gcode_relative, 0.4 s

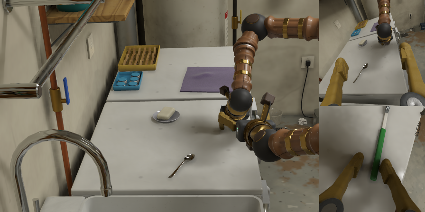R 426 -260 19, 13 -66 -74, -98 -20 0, 33. L 406 128 239, 19 -97 -17, -98 -17 -10, 100. Camera 498 1319 849, 9 -90 -43, -100 -8 -6

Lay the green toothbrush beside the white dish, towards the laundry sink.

T1 G91 G1 X0.0 Y-15.3 Z15.7 A0.3 B-0.3 C-0.5 S33.7
